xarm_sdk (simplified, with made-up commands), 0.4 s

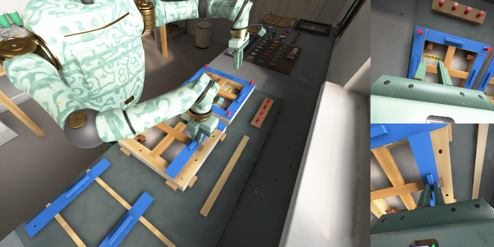R 562 -42 83, 0 0 -100, 100 -1 0, 11. L 523 367 163, 22 0 -98, -1 -100 0, 26. Base. Camera 720 -350 562, -36 54 -76, 82 57 1
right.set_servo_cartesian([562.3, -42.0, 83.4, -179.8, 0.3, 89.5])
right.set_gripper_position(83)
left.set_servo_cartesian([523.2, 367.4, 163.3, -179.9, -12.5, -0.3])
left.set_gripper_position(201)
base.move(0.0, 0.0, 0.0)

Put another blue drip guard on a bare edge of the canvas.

right.set_servo_cartesian([572.5, -41.9, 81.7, -179.8, 0.3, 89.5])
right.set_gripper_position(0)
left.set_servo_cartesian([523.0, 367.6, 163.3, -179.9, -12.5, -0.3])
